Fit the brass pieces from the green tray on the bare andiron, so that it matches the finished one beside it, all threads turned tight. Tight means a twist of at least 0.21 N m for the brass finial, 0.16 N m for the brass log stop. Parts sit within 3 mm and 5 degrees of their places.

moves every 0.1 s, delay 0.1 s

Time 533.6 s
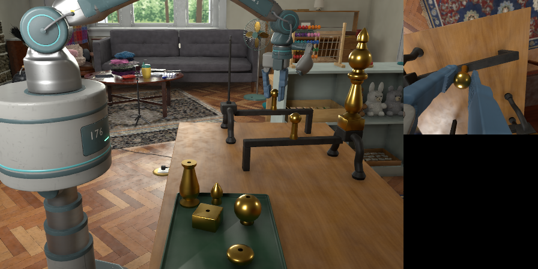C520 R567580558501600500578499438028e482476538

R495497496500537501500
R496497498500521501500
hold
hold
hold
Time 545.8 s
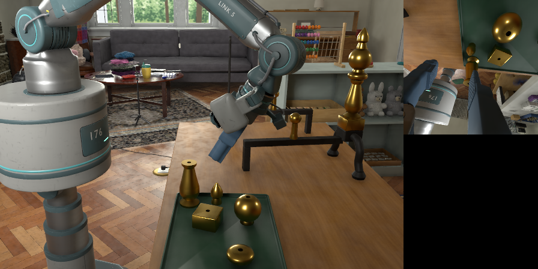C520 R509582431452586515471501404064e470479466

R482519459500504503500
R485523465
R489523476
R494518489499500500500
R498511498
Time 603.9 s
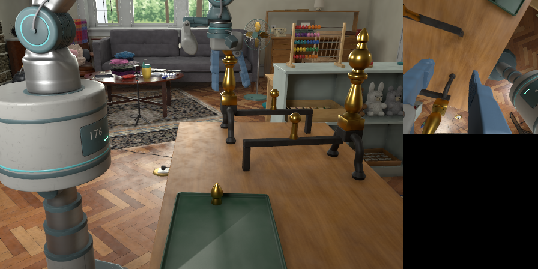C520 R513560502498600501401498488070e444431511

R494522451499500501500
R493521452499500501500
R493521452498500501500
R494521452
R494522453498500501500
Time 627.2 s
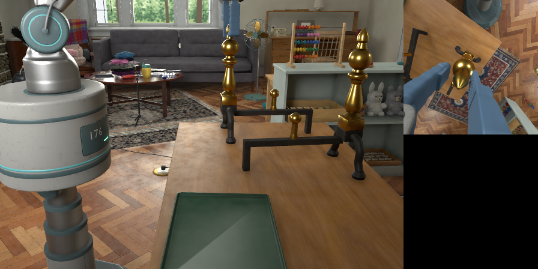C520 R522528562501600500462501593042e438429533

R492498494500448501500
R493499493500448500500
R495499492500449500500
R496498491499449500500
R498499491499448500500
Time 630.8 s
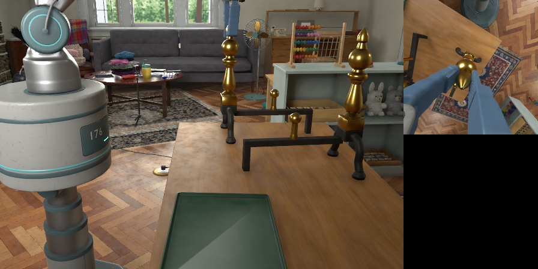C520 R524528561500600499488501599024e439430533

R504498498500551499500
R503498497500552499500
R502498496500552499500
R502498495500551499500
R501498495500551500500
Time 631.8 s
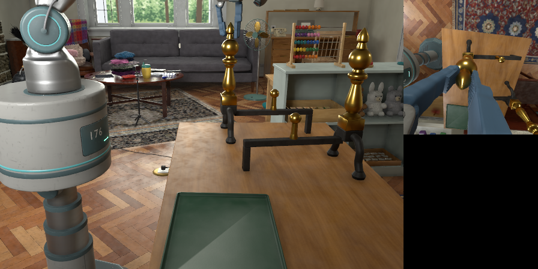C520 R527528556500600500593500463024e441430531

R495498496500547500500
R495498497500540500500
R496498498500528500500
R497498499500513500500
hold
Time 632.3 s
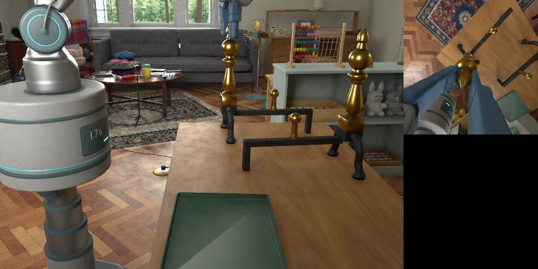C520 R526528554500600500548500412024e440430531

hold
R499498500500500500518
hold
hold
hold
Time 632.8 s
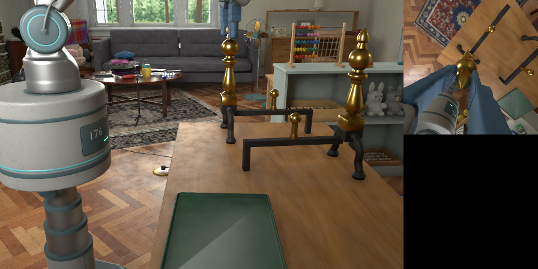C520 R526528554500600500545500411042e440430531

R499499500500497500500
R501499499500485500500
R503499499500471500500
R504499501500459500500
R504498503500452500500
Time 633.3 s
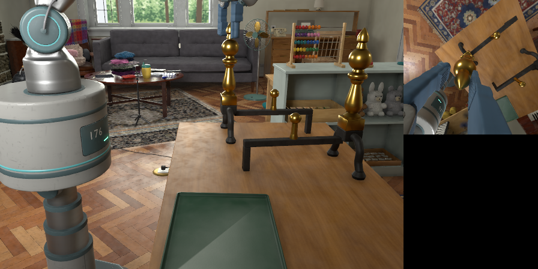C520 R527528555500600500570500428042e441430531

R502498506500449500500
R501499507500448500500
R500499507500448499500
R498499507500449500500
R495498507500449500500
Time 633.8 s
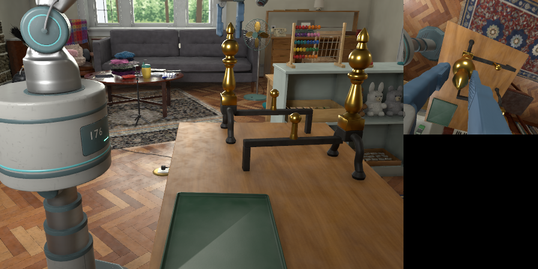C520 R529528558500600499598500518042e442431532

R495499506501448500500
R493498505501448500500
R492498504500449500500
R491498503500449500500
R491499502500448500500
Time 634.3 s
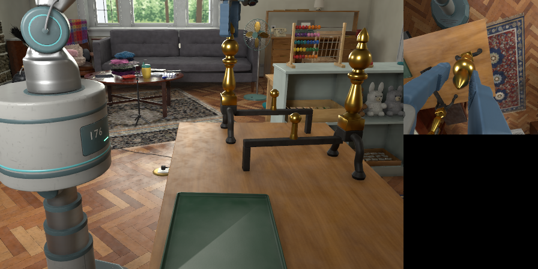C520 R526528562500600499540501592042e441431533

R491499500500448500500
R491498498500449501500
R491498497500449501500
R492499496500449500500
R492499494500448500500
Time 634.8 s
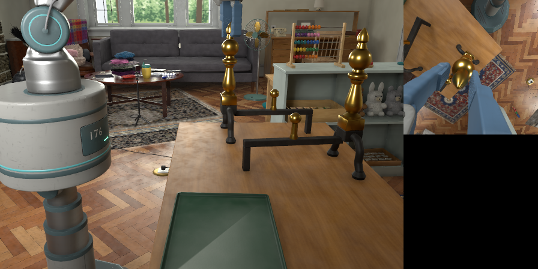C520 R522528561500600499445501584042e438429533

R493498492500448501500
R495498492500449501500
R496499492500449500500
R498499491500448500500
R499498491500448500500
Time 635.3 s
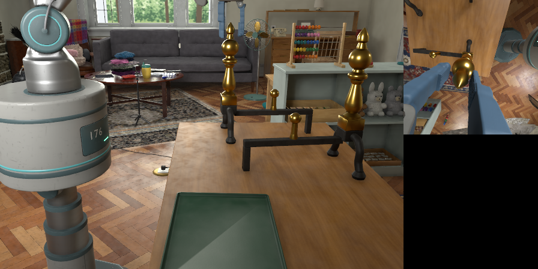C520 R519528558500600500400500500042e435427531

R502498492500449500500
R504498493500450500500
R504499496499456500500
R503499498499465500500
R501499499500480500500
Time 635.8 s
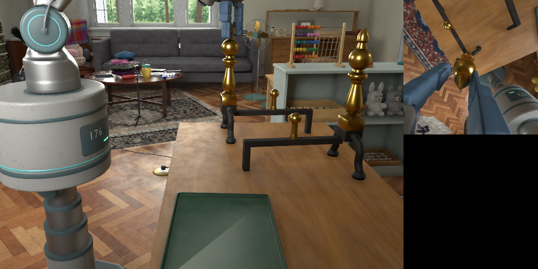C520 R522528555500600499438500422042e436428530

hold
hold
hold
R499498500500500500460
R499498499500500500460
R498499499500500500460
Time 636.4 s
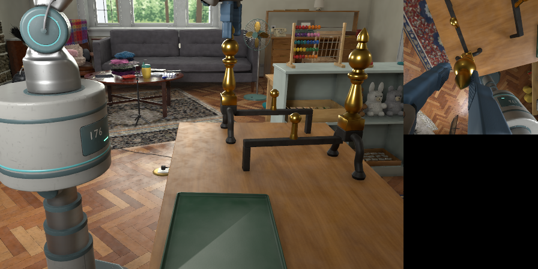C520 R522528554500600500447500415042e437428530

R498499499500500500463
hold
hold
R498499499500502499500
R497499500500514499500
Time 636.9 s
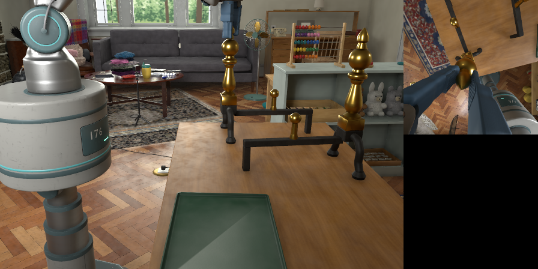C520 R522528555500600499447499415025e437428530

R496498502500529500500
R495498503500541500500
R496498505501548500500
R497498505501551500500
R498498506501551499500
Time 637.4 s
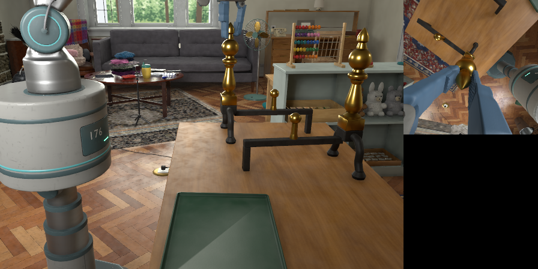C520 R521528557500600499403500477025e436428531

R499498506500551499500
R500498505500552499500
R501498505501552499500
R502498505501551499500
R503498504501551499500
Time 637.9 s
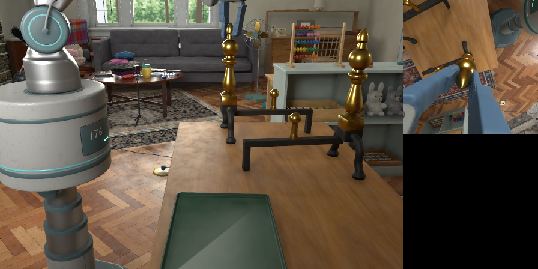C520 R521528559500600499421500561025e437428532

R503498503500552499500
R504498502500552499500
R504498501500551499500
R504498499500551499500
R504498498500552499500
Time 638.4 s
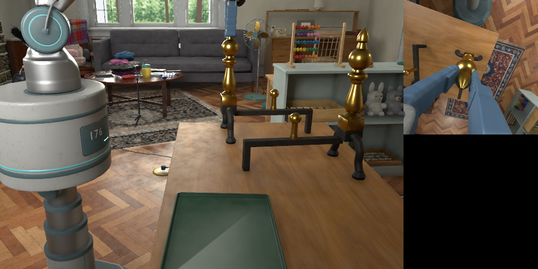C520 R524528561499600499507501600024e439430533

R504498497500552499500
R503498496500551499500
R502498495500551499500
R501498495500552499500
R500498494500552500500
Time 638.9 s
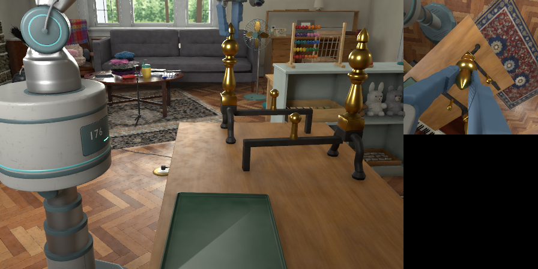C520 R527528559500600500587500549024e441431533

R499498494500552500500
R498498494499552500500
R497498494499551500500
R496498494500551500500
R495498495500551500500
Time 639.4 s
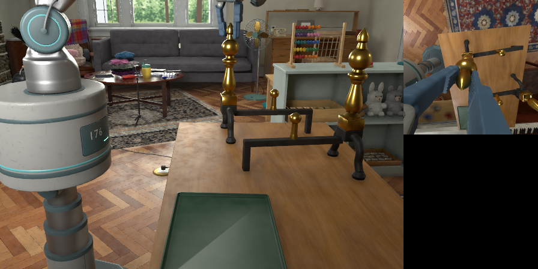C520 R527528556500600500589500455024e441430531

R495498496500545500500
R495498497500535500500
R496498499500520500500
hold
hold
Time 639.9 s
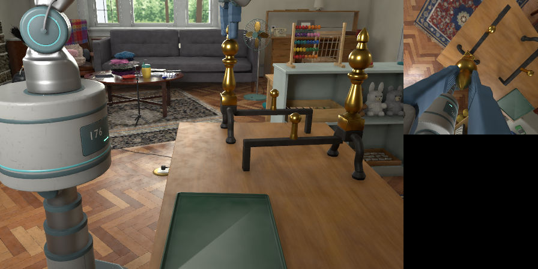C520 R526528554500600500545500411024e440430531

hold
R499498500500500500518
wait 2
R499498500500499500500
R498499500
hold
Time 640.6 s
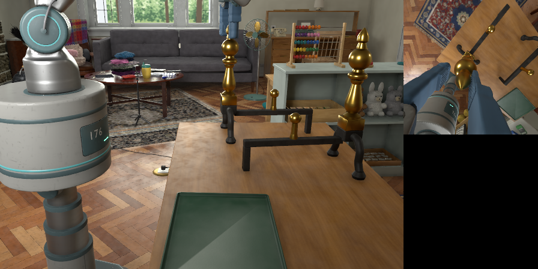C520 R526528554500600500545500411042e440430531

R499499499500492500500
R502499499500478500500
R504499500500464500500
R505499502500454500500
R504498504500450500500
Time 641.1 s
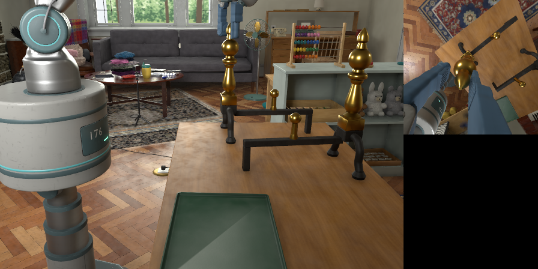C520 R527528555500600500570500429042e441430531

R501498506500449500500
R500499507500448500500
R499499508500448500500
R497499507500449500500
R495499506501449500500
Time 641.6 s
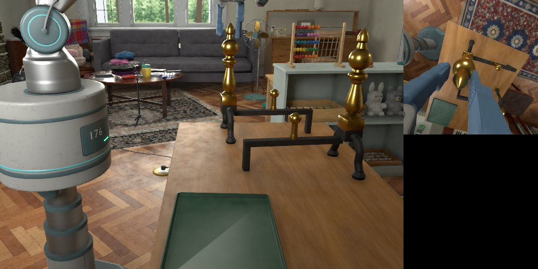C520 R529528558500600499598501518042e443432533

R494498506501449500500
R493498505500448500500
R492499504500448500500
R491499503501449500500
R490498500501449500500
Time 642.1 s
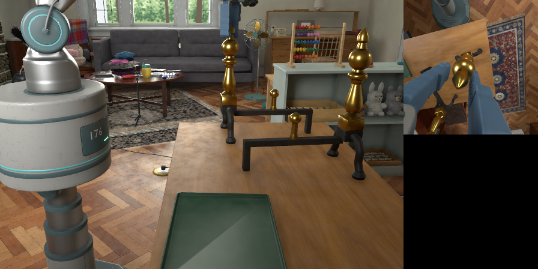C520 R526528562500600499539501592042e441431534

R490498499500448500500
R491498498500448500500
R491499496500449500500
R492498494500449500500
R493498493500449501500
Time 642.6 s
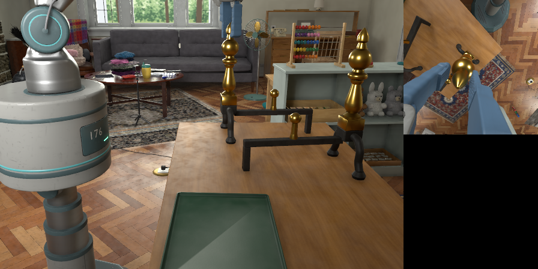C520 R522528561501600500445501584042e437429533

R494499493500449501500
R496499492500448500500
R497498491500448500500
R498498491499449500500
R501499492499449500500
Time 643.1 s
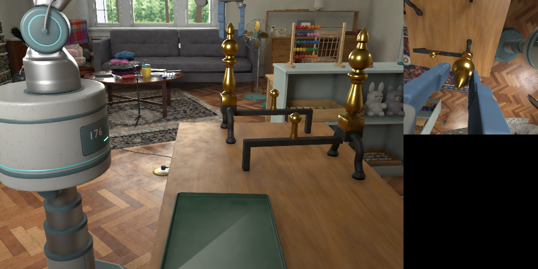C520 R520528557500600500400500500042e435427531

R503499493500448500500
R504499494500452500500
R504498496500460500500
R502498498500472500500
R500499499500487500500
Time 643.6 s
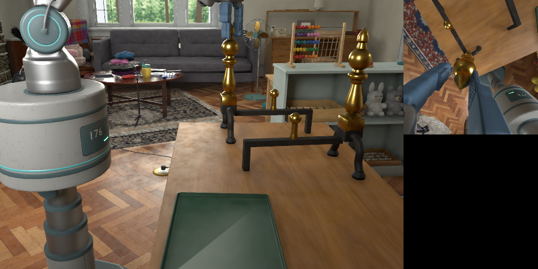C520 R522528554500600500438500421042e437428530

hold
hold
R499498500500501500460
R499498500500501500460
R498499499500500500460
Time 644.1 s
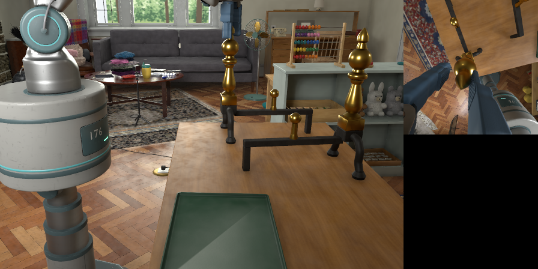C520 R522528554500600500447500415042e437428530

hold
R498499499500500499475
hold
R498498499500503500500
R497498500500515500500
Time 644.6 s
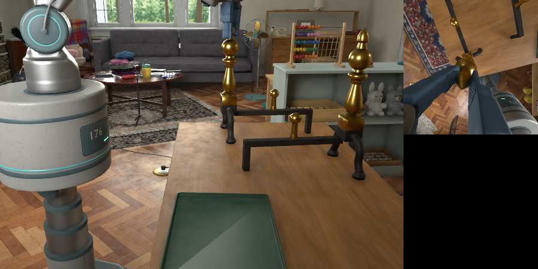C520 R522528555500600500447500415025e437428530

R496498502500530500500
R496498504500543500500
R496498505500550500500
R497498505501553500500
R498498506501553499500
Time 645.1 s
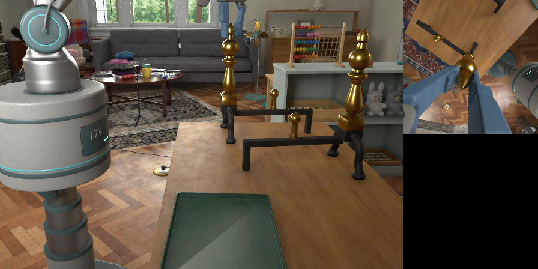C520 R521528556500600499404500471024e436428531

R499498506500553499500
R500498505500553499500
R501498505501554499500
R502498504501554499500
R503498503501553499500
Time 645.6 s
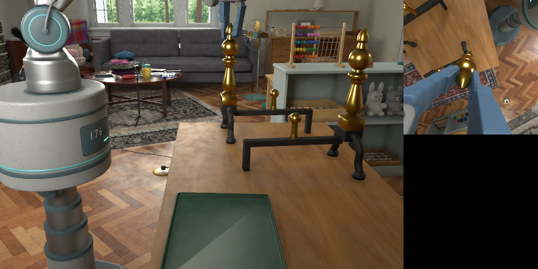C520 R522528560500600499432501574024e438429532

R504498502500553499500
R504498501500554499500
R504498500500554499500
R504498499500553499500
R504498498500553499500
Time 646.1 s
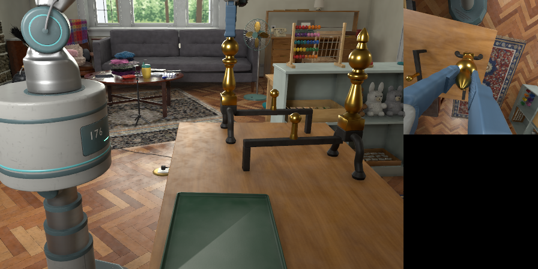C520 R525528561500600499517501598024e440430533

R503498497500554499500
R503498496500554499500
R502498495500552499500
R501498495500549499500
R500498495500544500500
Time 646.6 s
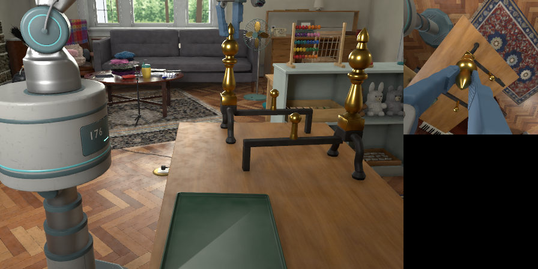C520 R527528559500600500592500539024e441431533

R499498495500540500500
R498498495500538500500
R497497495500537500500
R497497495500537500500
R496497496500537499500
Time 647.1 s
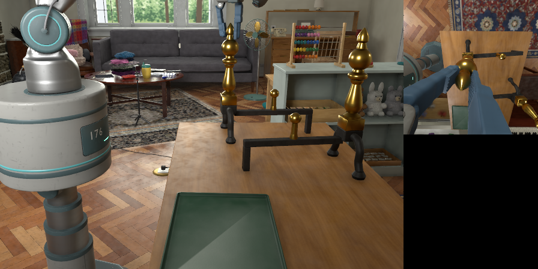C520 R527529556500600500594500467025e441431532

R495497496500537500500
R495497496500536500500
R495497498500534500500
R495497498500529500500
R497497499500517499500
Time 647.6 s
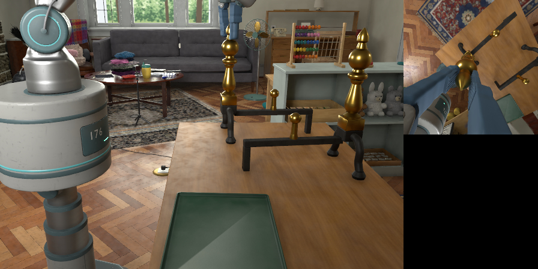C520 R526529554500600500551500414025e440430531

hold
R498497500500502500500
hold
hold
R499497500500500500517
hold
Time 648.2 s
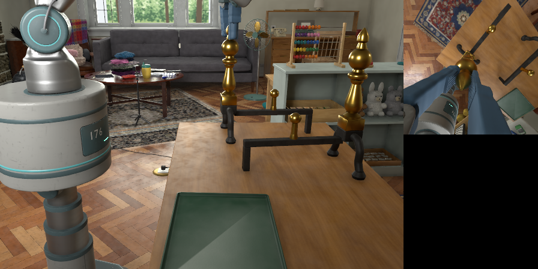C520 R526529554500600499546500411024e440430531

hold
hold
hold
R499497498
R499494497
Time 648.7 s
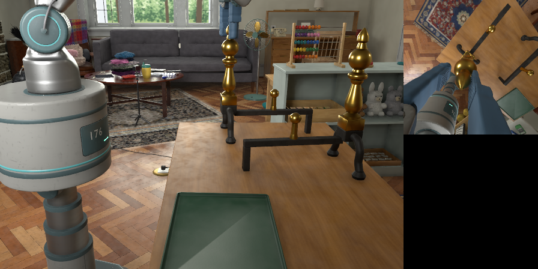C520 R526528554500600499546500411041e440430531

R499490497
R499486498
R500476497
R500465495
R501457492
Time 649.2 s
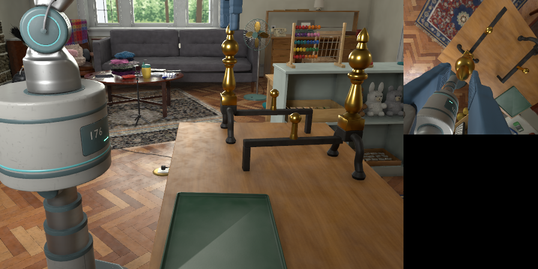C520 R526517553500600499546500411041e437428529

R503455490
R503459491
R502464493
R500474495
R499484497
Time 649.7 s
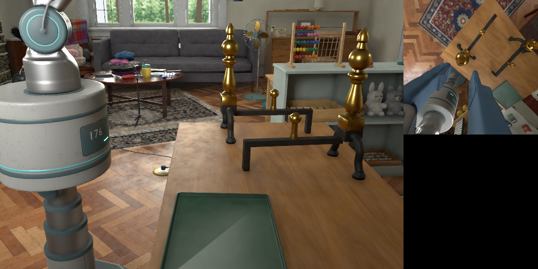C520 R528498549500600500546500411041e436427528

R498493499
hold
hold
hold
hold
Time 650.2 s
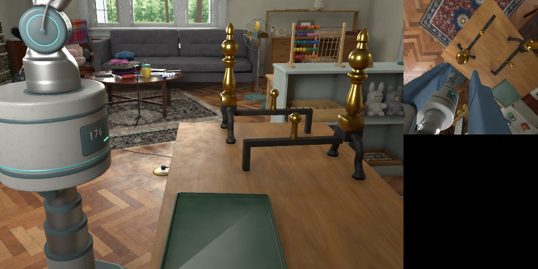C520 R528496549500600499546500411041e436427528

hold
R499498499
hold
hold
hold
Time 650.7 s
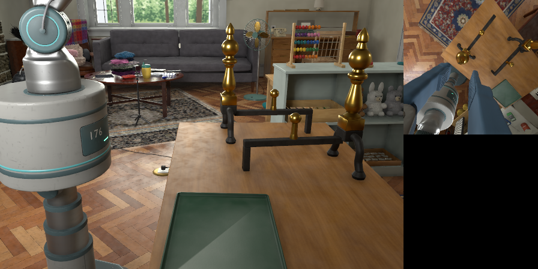C520 R528496549500600499546500411041e436427528

done
